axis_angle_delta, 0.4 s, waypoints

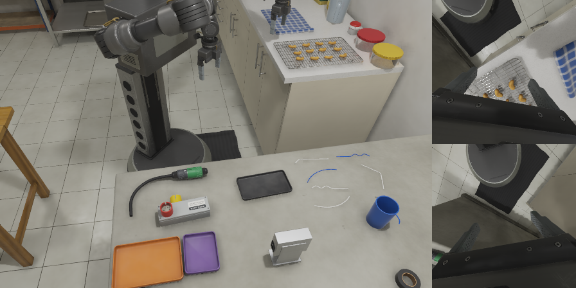R 314 33 161, 0 0 -100, 0 100 0, 110. L 410 482 216, 0 0 -100, 0 100 0, 110. Base. Camera 1006 -908 929, -39 56 -73, 82 58 1

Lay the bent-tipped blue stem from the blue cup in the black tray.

right position: 0.1 -0.1 0.0; rotation: 0.74 0.67 0.05 0.1
left position: 0.2 -0.2 0.0; rotation: 0.77 0.64 -0.05 0.1
base: 3.6 -0.3 -9.5
